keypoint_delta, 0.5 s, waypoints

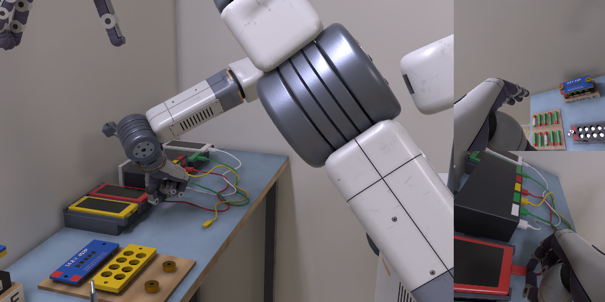R -150 503 1137, -16 98 12, 62 0 79, 0, tips 14 40 107, 19 54 109, 7 45 62, -10 43 56, -22 42 51. L -184 75 636, 0 100 0, 100 0 4, 96, tips 15 12 123, 21 -106 124, 4 -106 125, -13 -107 122, -28 -104 102. Base. Camera 1337, 0 32 95, 100 0 0

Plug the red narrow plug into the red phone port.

R502500499495500494504500506t504490501i499509499m499499512r500497509l501498506 L496502501501499500501500500 B500500500
